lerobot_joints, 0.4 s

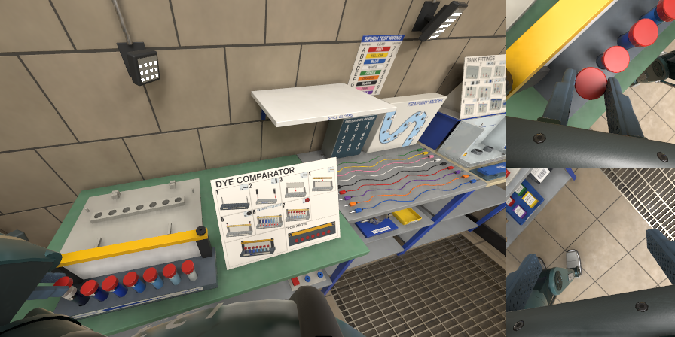R joints -67 49 21 135 -149 52 -151, 201 -368 864, 33 1 -94, -2 -100 -1, 110. L joints 71 135 -114 119 112 -37 -65, 143 503 951, 36 -20 -91, -46 -89 1, 31. Torso joints 500. Base. Head 15 40. Camera 112 23 1437, 74 20 -64, 26 -97 0
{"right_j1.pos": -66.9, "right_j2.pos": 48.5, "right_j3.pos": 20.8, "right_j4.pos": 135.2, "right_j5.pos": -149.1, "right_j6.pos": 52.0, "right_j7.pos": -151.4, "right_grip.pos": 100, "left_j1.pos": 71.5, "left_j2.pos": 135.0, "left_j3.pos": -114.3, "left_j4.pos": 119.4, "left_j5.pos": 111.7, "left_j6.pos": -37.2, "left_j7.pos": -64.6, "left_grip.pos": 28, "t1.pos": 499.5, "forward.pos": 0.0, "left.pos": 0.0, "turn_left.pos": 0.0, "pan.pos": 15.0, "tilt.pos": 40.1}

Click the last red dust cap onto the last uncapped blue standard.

{"right_j1.pos": -66.9, "right_j2.pos": 48.5, "right_j3.pos": 20.7, "right_j4.pos": 135.3, "right_j5.pos": -149.2, "right_j6.pos": 52.0, "right_j7.pos": -151.4, "right_grip.pos": 100, "left_j1.pos": 72.1, "left_j2.pos": 134.5, "left_j3.pos": -115.6, "left_j4.pos": 118.4, "left_j5.pos": 111.8, "left_j6.pos": -36.8, "left_j7.pos": -65.5, "left_grip.pos": 0, "t1.pos": 499.5, "forward.pos": 0.0, "left.pos": 0.1, "turn_left.pos": 0.0, "pan.pos": 15.0, "tilt.pos": 40.2}
